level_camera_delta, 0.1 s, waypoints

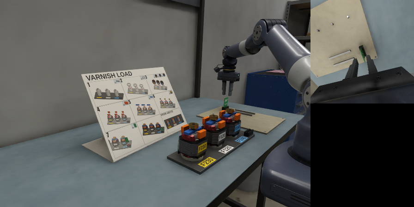R 407 234 1162, 0 100 -1, -65 0 76, 27. Base. Camera 331, 0 25 97, 100 0 0

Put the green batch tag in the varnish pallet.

R499514500500501500500 B500500500
